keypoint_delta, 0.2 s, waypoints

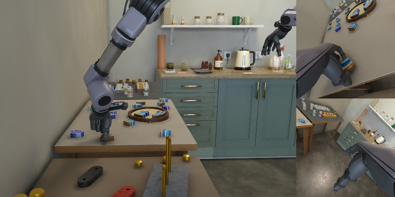R 662 73 1550, 0 100 0, -30 0 95, 96, tips 15 -12 123, 26 105 124, 5 106 125, -16 106 122, -40 102 103. L -162 371 1035, 0 100 0, 19 0 -98, 19, tips 15 -23 108, 23 -69 109, 5 -44 72, -11 -40 64, -27 -38 58. Base. Camera 375, 0 20 98, 100 0 0

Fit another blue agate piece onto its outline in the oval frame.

R500500500 L500493500497500515503500485t501492498i500507498m500500497r500500497l500500498 B500500500
